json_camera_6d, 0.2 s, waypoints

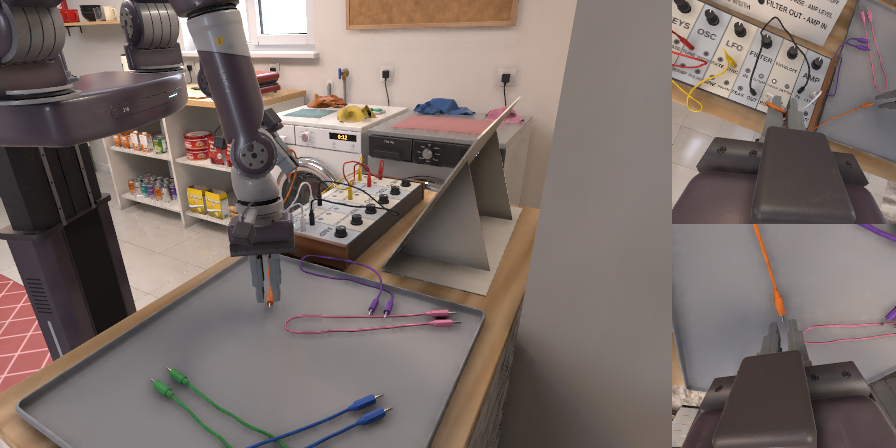R -108 107 695, 4 94 33, 99 -7 8, 15. L -96 -122 909, 64 76 11, -33 40 -86, 10. Base. Camera 1286, -3 -91 -42
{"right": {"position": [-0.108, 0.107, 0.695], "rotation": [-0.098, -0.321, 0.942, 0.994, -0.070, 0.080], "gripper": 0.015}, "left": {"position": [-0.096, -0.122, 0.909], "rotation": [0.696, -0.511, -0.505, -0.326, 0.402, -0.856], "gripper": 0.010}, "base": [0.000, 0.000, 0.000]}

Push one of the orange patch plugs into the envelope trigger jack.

{"right": {"position": [-0.107, 0.123, 0.698], "rotation": [-0.097, -0.320, 0.943, 0.994, -0.072, 0.078], "gripper": 0.015}, "left": {"position": [-0.096, -0.122, 0.909], "rotation": [0.696, -0.511, -0.505, -0.326, 0.402, -0.856], "gripper": 0.000}, "base": [0.000, 0.000, 0.000]}
